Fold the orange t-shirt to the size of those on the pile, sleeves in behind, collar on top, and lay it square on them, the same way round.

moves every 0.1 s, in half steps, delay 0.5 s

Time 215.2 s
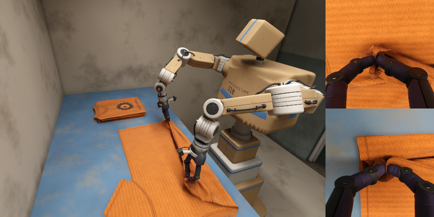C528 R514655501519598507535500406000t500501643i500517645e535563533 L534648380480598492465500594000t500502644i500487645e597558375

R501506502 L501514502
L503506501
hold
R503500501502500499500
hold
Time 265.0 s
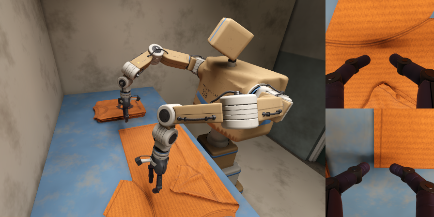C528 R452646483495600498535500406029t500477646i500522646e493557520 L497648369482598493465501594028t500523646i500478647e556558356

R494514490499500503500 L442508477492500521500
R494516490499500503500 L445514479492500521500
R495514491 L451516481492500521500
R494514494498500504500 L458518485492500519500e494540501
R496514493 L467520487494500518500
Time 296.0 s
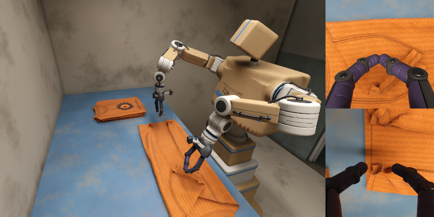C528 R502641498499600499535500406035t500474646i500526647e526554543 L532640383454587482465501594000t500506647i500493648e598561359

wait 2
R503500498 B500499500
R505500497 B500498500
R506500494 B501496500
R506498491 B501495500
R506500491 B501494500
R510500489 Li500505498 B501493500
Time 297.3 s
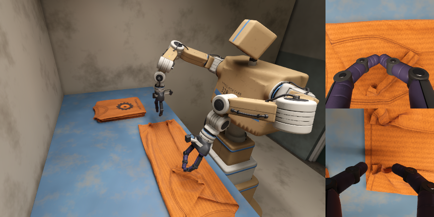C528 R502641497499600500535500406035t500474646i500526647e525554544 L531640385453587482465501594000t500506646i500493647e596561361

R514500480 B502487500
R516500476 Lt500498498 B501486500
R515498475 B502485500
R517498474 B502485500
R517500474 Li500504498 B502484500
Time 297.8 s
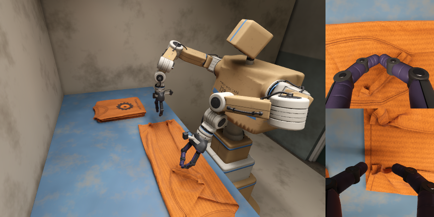C528 R502641497499600500535500406035t500474646i500526647e522554545 L528640390453587482465501594000t500507646i500493647e594561366

R518500473 B502484500
R518500473 B503483500
R517500471 B503482500
R517500471 B502482500
R519498470 B502482500
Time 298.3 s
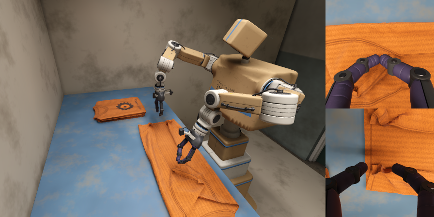C528 R502641497499600500535500406035t500474646i500526647e520554546 L525640396453587482465501594000t500507645i500494647e590561373

R521498469 B502482500
R518500468 B503482500
R517500471 Lt500498499 B503483500
R519498470 B502483500
R519498470 B502482500
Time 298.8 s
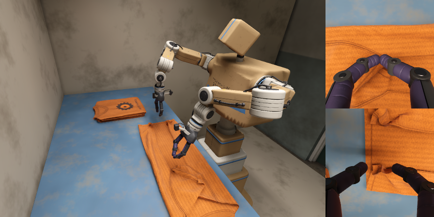C528 R502641498499600500535500406035t500474646i500526647e517555547 L521640404453587482465501594000t500507645i500494647e586561381

R519500470 B502482500
R517500471 B503483500
R517500471e516496472 B503483500
R515500475 B502484500
R515500475 B502484500
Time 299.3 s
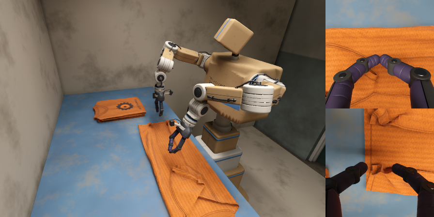C528 R502641497499600500535500406035t500474646i500526647e515556547 L517640412453587482465501594000t500507645i500494647e582561389

R516498476 B502485500
R516498476 B502486500
R516500476 B502486500
R514500480 B502487500
R512500481 B502488500
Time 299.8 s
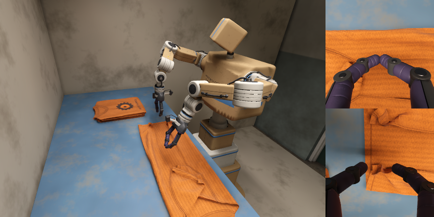C528 R502641497499600500535500406035t500474646i500526647e515556548 L513640420453587482465501594000t500507645i500494647e578561396

R513498483 Li500503498 B501489500
R513498483 B501490500
R510500485 B501490500
R507500489 B501492500
R508500490 B501493500
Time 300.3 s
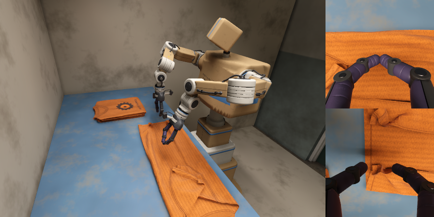C528 R501641498499600500535500406035t500474646i500526647e515556548 L509640427453587482465501594000t500507645i500494647e574561403

R508498490 B501494500
R505500492 B501495500
R503500498 B500497500
R503500498 B500498500
R504498500
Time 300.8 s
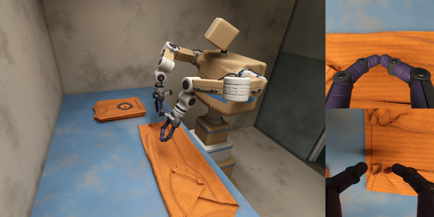C528 R502641498499600500535500406035t500474646i500526647e516557548 L507640431453587482465501594000t500507645i500494646e572561407

hold
hold
R514500508t500503500i500497500 L491498520500502500500
R525500515t500505499i500493498e491484517 L479496538500504500500t500502500i500499500
R536500520498500501500t500501500i500499500 L471494553500506500500t500511501i500489501
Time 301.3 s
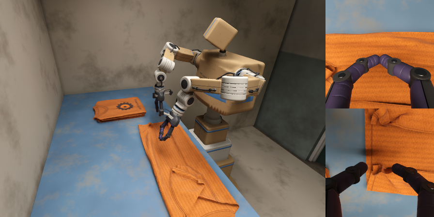C528 R502641498499600500535500406035t500474646i500526647e516557548 L506640433453587482465501594000t500507645i500494646e571561408

R540502523t500506498i500491497 L469494556499508498500t500518501i500482501
R542506524t500499501i500502501 L466496560499508498500t500516501i500483501
R542508524501500502500i500502501e493490516 L462496565502510499500t500509500
R541510522499500503500t500497501e497488511 L462496569502510499500i500496500
R541512522e498492508 L463498571500510500500t500500499
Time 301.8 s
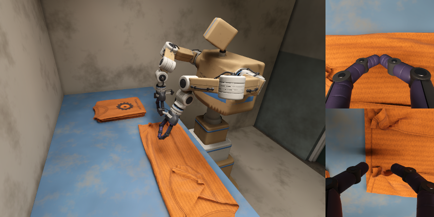C528 R505641499499600499535500406028t500477646i500522646e514555551 L503640437453587483467501594000t500508645i500493646e567561412

R537516522 L463500571500510500500t500499500
R533518520500500500500 L465502570502512499500i500501499
R528520516499500503500 L466502567502512499500
R527520514 L466504567500512500500t500499500
R523522512 L468506564500512500500
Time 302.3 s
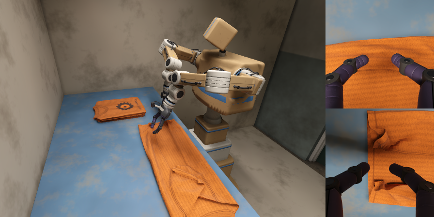C528 R514642504497600499535500406029t500477646i500522646e512553555 L495639451454588487474501596034t500526646i500475647e559560422

R517520509 L472508559500512500500t500499500i500501500
R513520506 L476510554502512499500
R510518505 L479512550502512499500
R508510505499500503500 L480514545499512498500
L483516541500510500500
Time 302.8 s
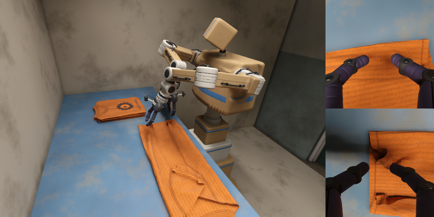C528 R522648508495600498535500406030t500476646i500523647e511556556 L485640471454588492484501599031t500524646i500476646e549562440

L487518533500510500500
R500500500 L489518528502510499500
L490518522502510499500
L494520518500510500500
L497520511500508500500
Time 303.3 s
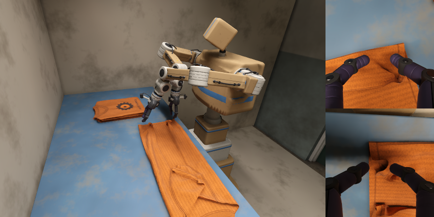C528 R525652510495600498535500406030t500476646i500523647e511558555 L478643484455589497495501600030t500524646i500477646e546565451

L498518508500508500500
L500518507502508499500
L500516504
L501508502500504500500
hold
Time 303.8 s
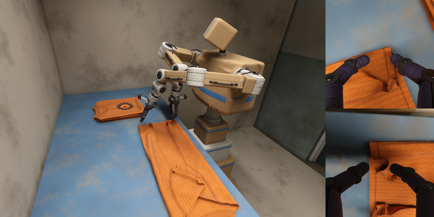C528 R525652510495600498535500406030t500476646i500523647e511558555 L476648490455589501503501600030t500524646i500477646e545569455

hold
hold
hold
R503500501 L503500501
R503504501 L503504501
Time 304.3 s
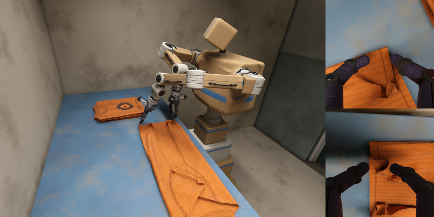C528 R525652510495600498535500406030t500476646i500523647e511558555 L475652491456590504509500600030t500524646i500477646e545571456

R503510501 L503510498
R503512501 L503512498
R503512498 L502512499
R503510498 L503510501
R504510500500500500500 L503510501
R503510501 L503510501
R503512501 L502512499
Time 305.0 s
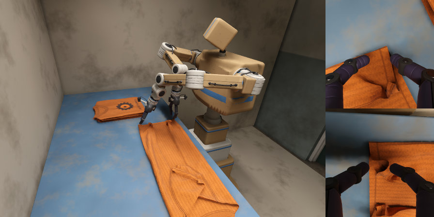C528 R525653510495600498535500406030t500476646i500523647e510559555 L475653491456590504509500600030t500524646i500477646e545572455

R504512500 L503512498
R504512500 L503512498
R502510499 L503510501
R502510499 L503510501
R503512501502500499500 L503510501
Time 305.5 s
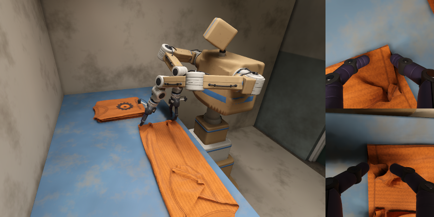C528 R525656509495600498535500406030t500476646i500523647e511562554 L475656491456590504509500600030t500524646i500477646e545574456

R504512500 L502512499500498500500
R504512500 L502512499
R502510499 L504512500
R503510501 L504512500
R503512501 L502510499
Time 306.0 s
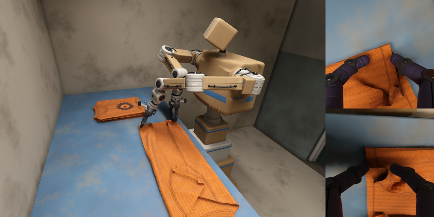C528 R525659509495600498535500406030t500476646i500523647e511564553 L476660490456590504509500600030t500524646i500477646e545576455

R504512500 L502510499
R501498502 L503498501
R501496502
Li500499501
Lt500500501
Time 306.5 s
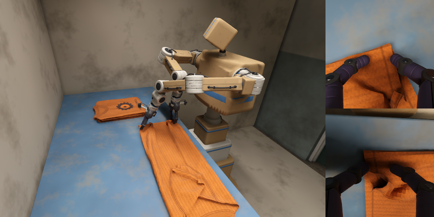C528 R526662509495600499535501406030t500476646i500523647e511566552 L476663490456590503508500600030t500524646i500477646e545578456

Ri500501501
hold
hold
R501502502i500502500 L502502499
L502504499
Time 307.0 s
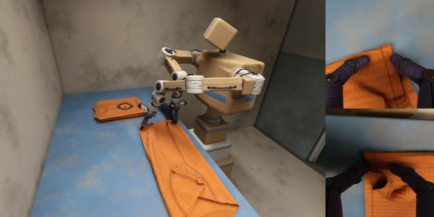C528 R526662509495600499535501406030t500476646i500522646e511566552 L476662490456590503508500600030t500523646i500477647e544578456

hold
R503504501 Lt500501500
hold
L500504500
Ri500502501
L503504501
Lt500501500
hold
Li500498501
Rt500501500
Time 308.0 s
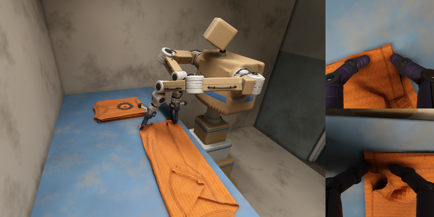C528 R526663509495600499535500406030t500476646i500523646e511566552 L476663490456590503508500600029t500523646i500478646e544578456

Rt500504500i500499501 Lt500497500i500502501
Rt500505500i500497501 Lt500495500i500505500
R500504500500500500500t500505500i500496500
R501504502t500505500i500495500 Lt500495500i500506500
Rt500505500i500495500 Lt500496500i500505500
Rt500505500 L501504502t500496500i500505500
Rt500505500i500496500 Lt500495500i500506500
Rt500505500i500496500
Rt500506500i500495500 Lt500495500i500506500
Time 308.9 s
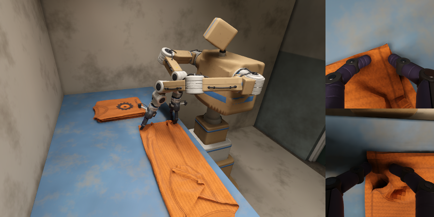C528 R526663509495600498535500406022t500481646i500520646e511566552 L476663490456590503508500600022t500519646i500480647e545578456

Rt500506499i500501500 Lt500495500i500506500
Rt500506499i500501500 Lt500495500i500506500
Rt500507499 Lt500495500i500501500
Lt500494499i500500499
Rt500503499i500498500 Lt500494499
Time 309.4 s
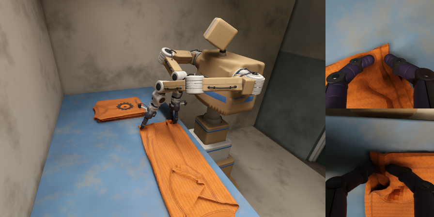C528 R526663509495600498535500406014t500487647i500518646e511566552 L476663490456590503508500600012t500514646i500485647e545578456

Rt500513493i500481493 Lt500494499
Rt500523486i500467484 Lt500496500
Rt500526483i500462478 Lt500491496i500514495
Lt500481489i500529486
Lt500473481i500540474
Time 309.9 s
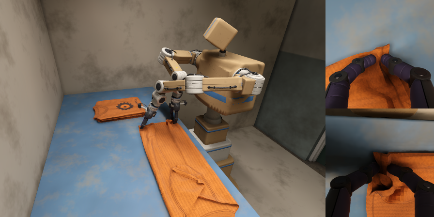C528 R526663509495600498535500406010t500493647i500519646e511566552 L476663490456590503508500600005t500508647i500487647e544578456

R500504500
hold
hold
Lt500474483
L503504501
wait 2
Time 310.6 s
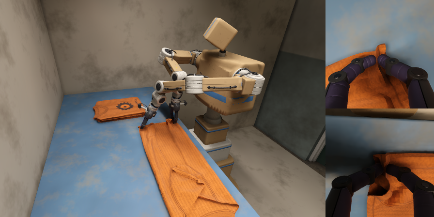C528 R526663509495600498535500406001t500498644i500515645e511567552 L476663490456590503508500600000t500505646i500488646e544578456

R501504502
L503506501
hold
L503504501
hold
hold
hold
R501502502
hold
R501504502
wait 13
R501494502 L503494501
R501482502 L502484499
R500472500 L500472500
R502464499501500497500 L501464502
R503460501 L501460502
R501456502 L500456500
R502454499 L502454499
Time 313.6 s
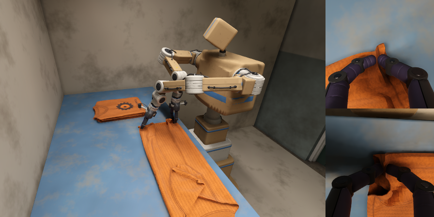C528 R526662509495600499535500406001t500498644i500515645e511566552 L476662490456590503508500600000t500505646i500488646e545577456

R502452499 L502450499502502499500
R503452501501500497500 L502452499
R503450501 L500450500
R501450502e512454509 L501450502
R500448500502500499500e519446508 L500448500
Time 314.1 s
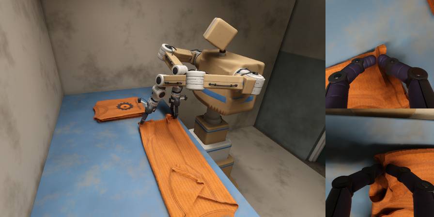C528 R526651509497600499535500406001t500498644i500515645e511559554 L476651490456590503508500600000t500505646i500488646e545570454

R503450501e519454508 L502450499
R502452499501500497500e512466509 L500450500
R503452501 L502452499
R503456501 L501454502
R503460501502500499500e516470507 L503460501
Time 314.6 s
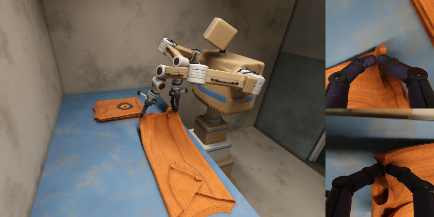C528 R526638509498600499535500406001t500498644i500515645e513549557 L476639490457590504509499600000t500505646i500488646e546563454

R500462500e520466506 L501462502
R502466499e519470508 L502468499
R503474501e510482505 L502472499
R503484501e505490504 L503482501
hold
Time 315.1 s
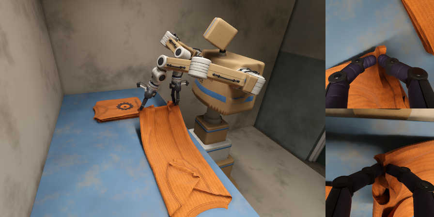C528 R526627508499600500535500406001t500498644i500515645e516540559 L475627489457590504509499600000t500505646i500488646e548556454

hold
hold
hold
hold
hold
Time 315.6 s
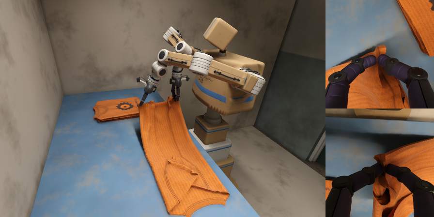C528 R526621508500600500535500406001t500498644i500515645e519536560 L475621489457590504509499600000t500505646i500488646e549553455

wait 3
B500505500
B500514500
B501524500
B501533500
B501543500
B501551500
B502557500
L502500499 B502564501
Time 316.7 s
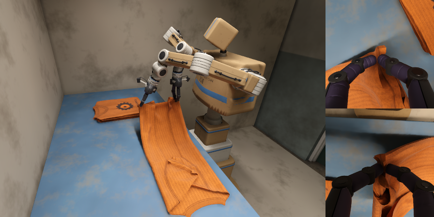C528 R528621504500600500535500406001t500498644i500515645e521536556 L477622485457590504509500600000t500505646i500488646e550553451

B502569501
B502570500
B502573500
B502572500
B502572501
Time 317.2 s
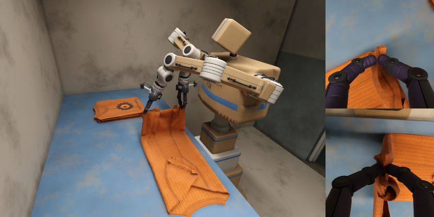C528 R535621482500600500535500406001t500498644i500515645e527536537 L484621463457590504509500600000t500505646i500488646e556553432

B502569501
B502565500
B502560500
B501552500
R501498502499500498500 B501544500
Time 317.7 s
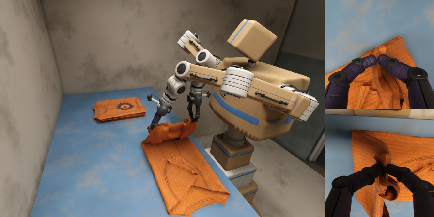C528 R548621443500600500535500406001t500498644i500515645e541536495 L497622424457590504508499600000t500505646i500488646e570553390

R502498503 B501535500
R500500504 B501524501
B500515500
hold
hold
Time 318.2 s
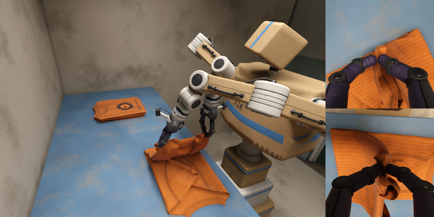C528 R557621415500600500535500406001t500498644i500515645e550536468 L506622396457590504508499600000t500505646i500488646e580553362

hold
hold
hold
hold
hold
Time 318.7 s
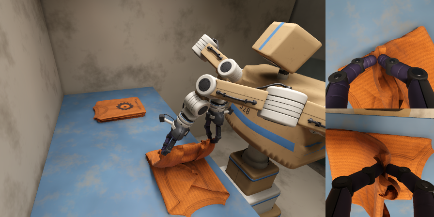C528 R559621409500600500535500406001t500498644i500515645e552536461 L509622390457590504508499600000t500505646i500488646e582553356

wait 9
R504506495 L504506495
R505514490 L507514489503498501500
R507520484497500499500 L509520483505496501500
R509524483 L508522481505496501500
R510526482497500499500 L509526480505496501500
R509530480497500499500 L510528478507496500500
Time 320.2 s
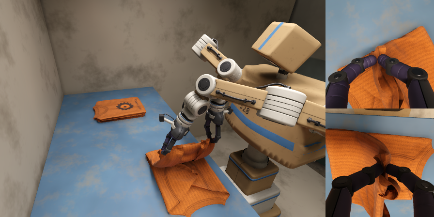C528 R559622409500600500535500406001t500498644i500515645e552536461 L509622390457590504508499600000t500505646i500488646e582553356

R508532479 L510530478507496500500
R509532480497500499500 L508532479507496500500
R511534479496500500500 L508536479507494500500
R509536480496500500500 L508536479508494502500
R508538481495500499500 L508536481508494502500
